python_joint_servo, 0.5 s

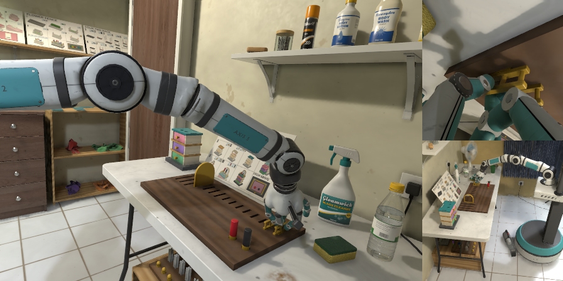R joints 10 72 43 22 47 -123, 876 -74 788, 37 21 -90, -22 97 13, 8, tips 0 -11 147, -20 7 93, 7 10 148, -8 10 148, -76 -25 147. Torso joints 611. Base. Camera 342 -537 1153, 48 85 -20, 88 -47 10
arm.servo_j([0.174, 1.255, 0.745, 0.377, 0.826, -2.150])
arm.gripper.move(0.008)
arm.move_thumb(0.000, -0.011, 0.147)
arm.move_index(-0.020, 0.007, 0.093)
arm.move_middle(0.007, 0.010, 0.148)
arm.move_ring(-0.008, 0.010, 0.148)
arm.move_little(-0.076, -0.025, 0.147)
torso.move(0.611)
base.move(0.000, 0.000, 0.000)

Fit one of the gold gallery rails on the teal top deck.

arm.servo_j([0.174, 1.108, 0.840, 0.375, 0.842, -2.142])
arm.gripper.move(0.000)
arm.move_thumb(0.000, -0.007, 0.145)
arm.move_middle(0.005, 0.007, 0.146)
arm.move_ring(-0.006, 0.007, 0.147)
arm.move_little(-0.075, -0.024, 0.147)
